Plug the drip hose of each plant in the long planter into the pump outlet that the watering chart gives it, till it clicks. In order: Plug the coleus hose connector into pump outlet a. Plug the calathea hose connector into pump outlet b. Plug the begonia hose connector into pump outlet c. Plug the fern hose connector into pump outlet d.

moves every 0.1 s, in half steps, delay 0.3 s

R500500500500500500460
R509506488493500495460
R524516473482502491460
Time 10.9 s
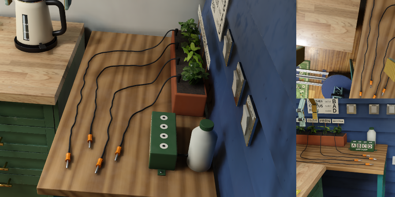C535 R419624542500600500600500498176e417498432

R538532457474504485500
R550542444467504481460
R552552439465504480460
R553558437463504479464
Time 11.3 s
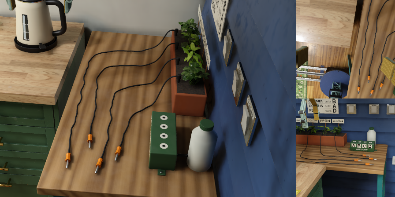C535 R422626539504600493600496497158e417499434

R554562439461502478500
R547560445461502478500
R539554455465504480500
R531544465471502482500
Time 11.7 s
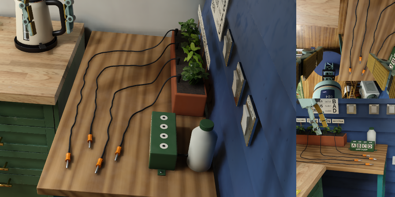C535 R433637526516594470598483496101e417505443

R520530476482500486500
R509514488490500492500
hold
hold
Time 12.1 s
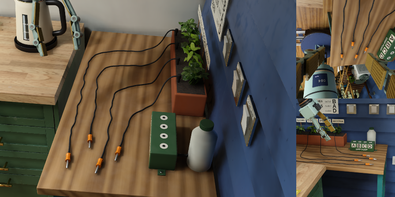C535 R440647517525583451596471500100e418516455

R501502496499500502460
R515512484496498505460
R531528469493498508460
R543546457491498512500
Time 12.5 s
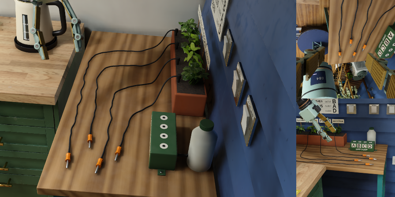C535 R440648516527582449595469500100e417519458

R548560448490498513460
R552570445489498513460
R550578449489496513469
R547582452491496512500
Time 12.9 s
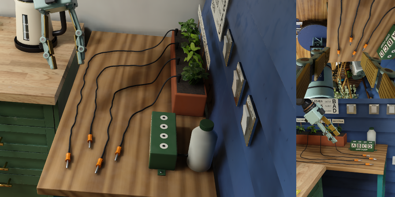C535 R447655509522580445597475503070e421520459

R543584455491496512500
R540584458491496512500
R536582463490496513500
R530570467491496512500
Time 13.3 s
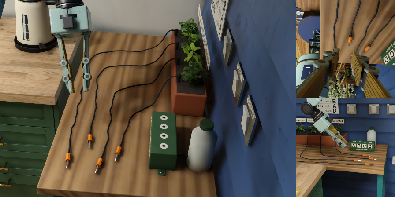C535 R457672498516578439599485507032e431525463

R525558475491496512500
R517544483492498510500
R513530488495498507500
R507516494499498504500
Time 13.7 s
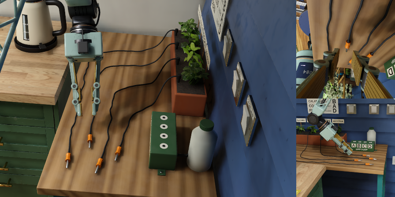C535 R464688491511574433599495510032e440535470

hold
hold
hold
R503506482
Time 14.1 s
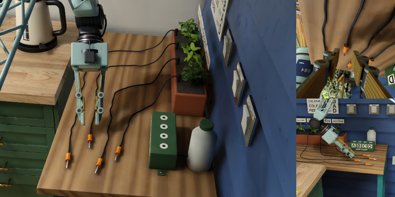C535 R467693489508572431599500512032e444542474

R504514467
R504528467500502500500
R501536481
R501534492
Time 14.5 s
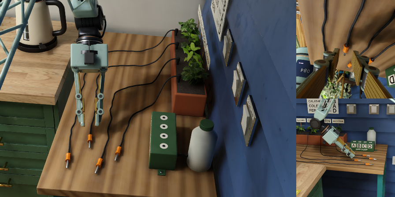C535 R467694486508572431599500512032e444541473

R501522496
R500510500
hold
hold
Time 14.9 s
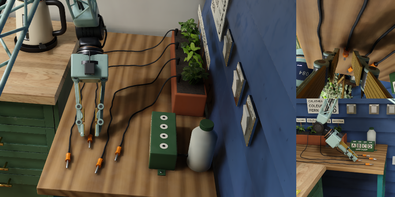C535 R467701482508571430599500511032e446543475

R500500500502500501468
hold
hold
hold
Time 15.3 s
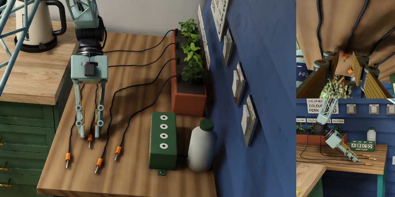C535 R467702482508572431599500511032e446544475

hold
hold
hold
hold
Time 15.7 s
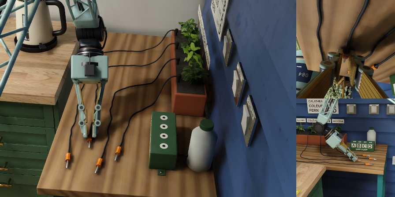C535 R467702482507572431599500511014e446544475

R502490501504502500500
R502480501511502498500
R506468502524504499500
R510462502535508499500
R520452504541512499500
R530448505541512499500
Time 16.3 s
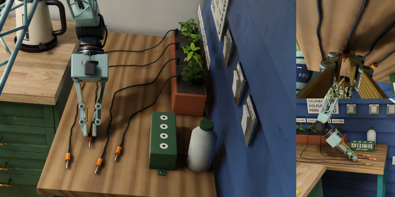C535 R467700483507574433599499510014e446540473

R536450506539514498500
R543456506537514497500
R549460506538516496500
R551464507536516495500
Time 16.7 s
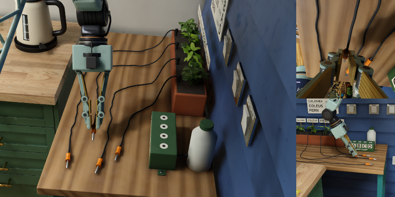C535 R471691483505589454600496503014e448520455

R554468506537516493500
R555472507535516492500
R555474507535518492500
R557478507536518490500
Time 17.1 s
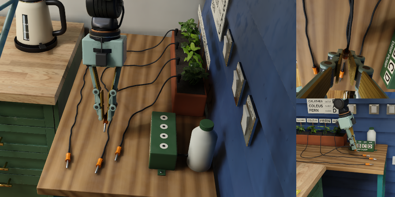C535 R481683484504598479599494490014e452506436

R558480505536518490500
R558482505534518490500
R561486504535518488500
R562488507535518488500
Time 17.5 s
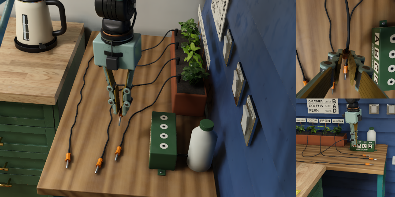C535 R493677486508600503597493476014e455497422

R562490505535518488500
R561494504533518487500
R559498504533518487500
R560500500534516485500
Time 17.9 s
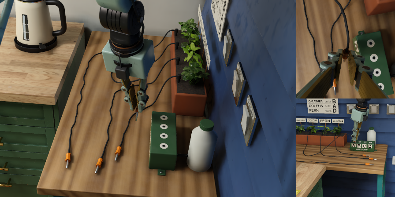C535 R505674487517595526592494462014e459493413

R547502501534516485500
R536504501533516483500
R524504499527514485500
R515506499522510487500
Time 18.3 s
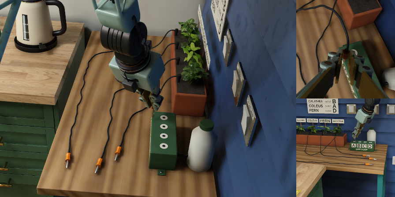C535 R517673488529585544586497449014e464494411

R506504500514506492500
hold
hold
hold
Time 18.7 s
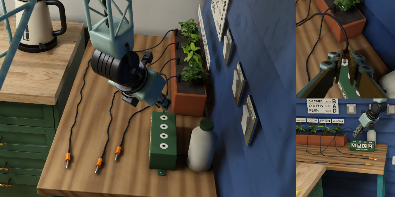C535 R523673488541571557581500441014e470499416

R500510500
R500518500
R502522501
R500520500
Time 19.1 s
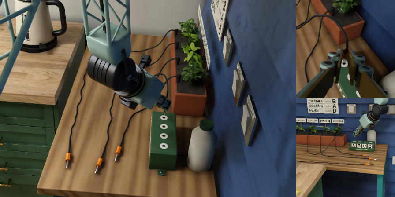C535 R523674488543569558580500440014e471500417

R498512499
hold
R500500500
hold
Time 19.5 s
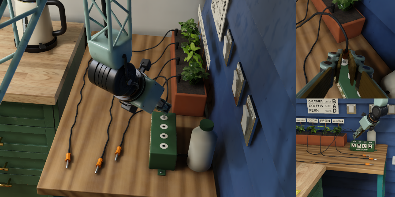C535 R523677488543569558580500440014e474503421

hold
R500506500
R500516500
R500524500
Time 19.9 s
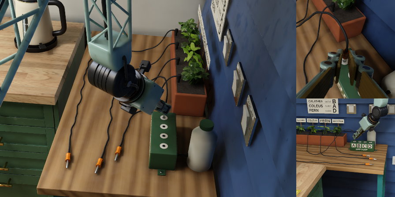C535 R523678488543569558580500440014e474503421

R500524500
R500526500
R498524499
R500528500
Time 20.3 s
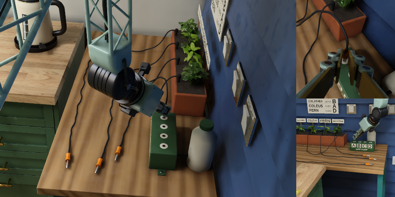C535 R523680488543569558580500440014e475505423

R500528500
R500520500
hold
hold
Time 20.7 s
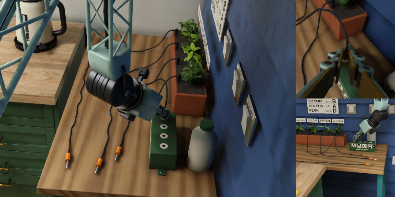C535 R523683488544568559580500440014e478509427

R500504500
R500498500
hold
R500498500
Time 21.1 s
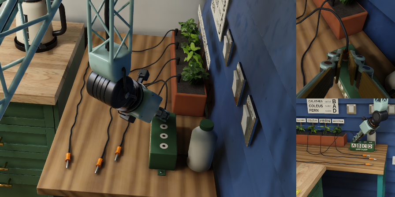C535 R523684488544568559580500440014e478510427

hold
hold
R500498500500500500518
hold
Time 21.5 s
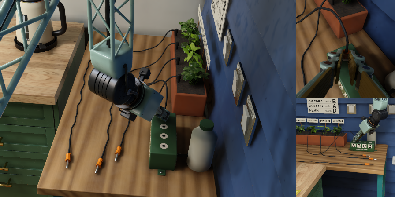C535 R523684488543570558580500440014e478508426

hold
hold
hold
hold
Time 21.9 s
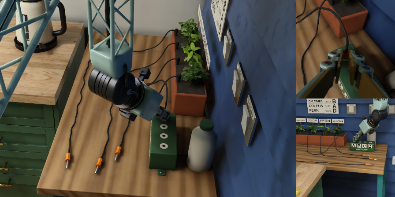C535 R523684488543570558580500440016e477508426

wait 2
R496494494497500501500
R489488489495498502500
R479482483489496506500
R469484479480494512500
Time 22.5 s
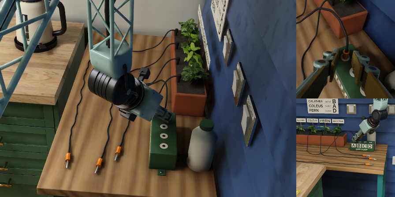C535 R523684488543569558580500440032e477508426

R458482475473490515500
R448484473470488516500
R444490474468488516500
R440496477468486516500
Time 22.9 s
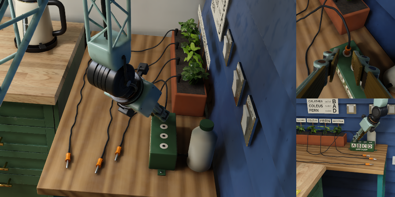C535 R519681485538575553582499442032e472502420

R442500479468486516500
R439502480468484516500
R436504482466484515500
R437506484466484515500
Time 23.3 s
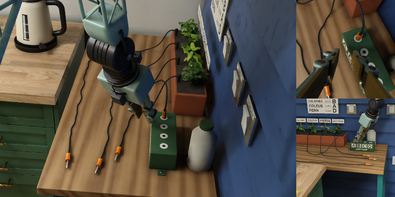C535 R508679479526588539587496450032e462494412

R437508486465484512500
R437512486467484513500
R439514487465484512500
R439514487465484512500
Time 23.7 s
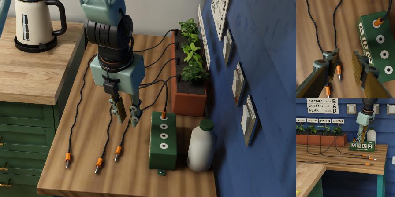C535 R496679475514597521592495461032e457492412

R439514487465484512500
R439516485465484512500
R440518488464482510500
R440520489464482510500
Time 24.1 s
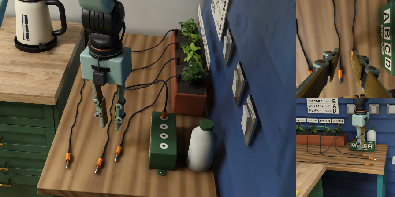C535 R483682472506600499596494473032e452495420

R440520488465484508500
R442522488463484507500
R444522489461484506500
R450524491461484506500
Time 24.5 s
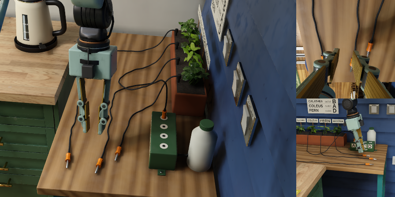C535 R470685469501597475599495486032e448502433

R458524492459484506500
R465522495462486504500
R477522498467492502500
R487518495474494501500
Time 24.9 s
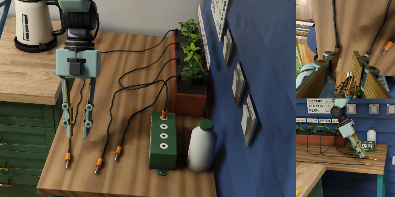C535 R459689467502587451600497499032e442514449

R494512498485498501500
hold
hold
R500508483500498500500
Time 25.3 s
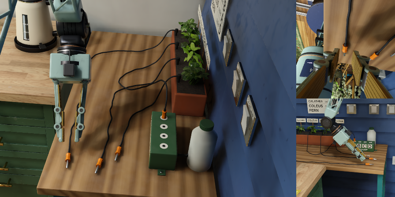C535 R454693466505574433600499507032e438528465

R502516467
R502530467500496500500
R502536479
R499534491
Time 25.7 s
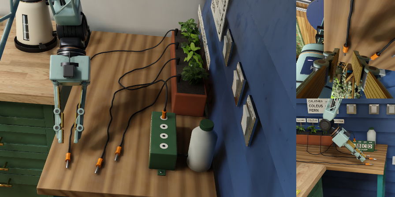C535 R453694465506572431600500508032e438530466

R500522496
R500512500
R499504502502500501500
hold
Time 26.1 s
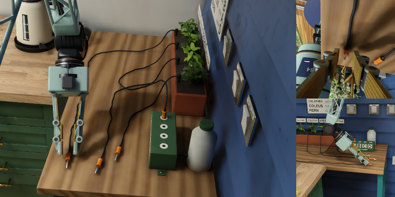C535 R454700460507571430600500509032e439533469

R500498500502500501468
hold
hold
hold
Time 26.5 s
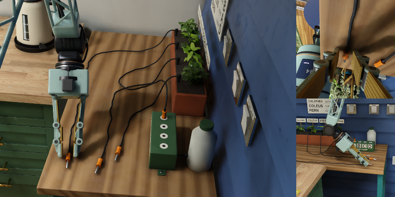C535 R454702460507572431600500509032e439534469

hold
hold
hold
hold
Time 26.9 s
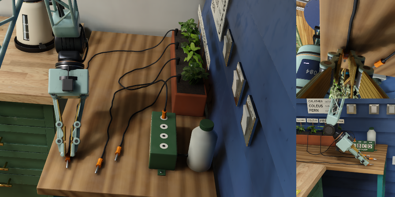C535 R454702460506572431600500509014e439534469

R502492501504502500500
R502484501510506502500
R506472502520514504500
R510466506527520502500
R520458508532526502500
R527456513533526502500
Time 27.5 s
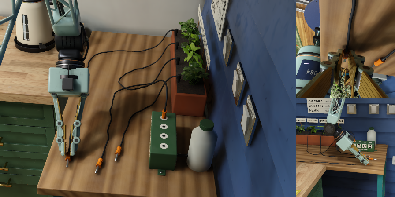C535 R454700460505574433600500508014e440531467

R535458514532526502500
R539462515530526499500
R543468517529526498500
R545470516529526496500
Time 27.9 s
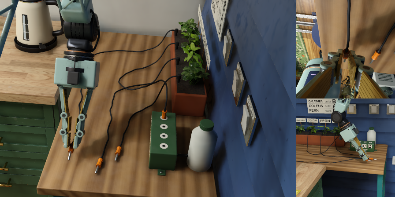C535 R457692462495586450600501492014e446515450

R547472516530526495500
R547474516528526494500
R548478519528526494500
R550480520527526491500
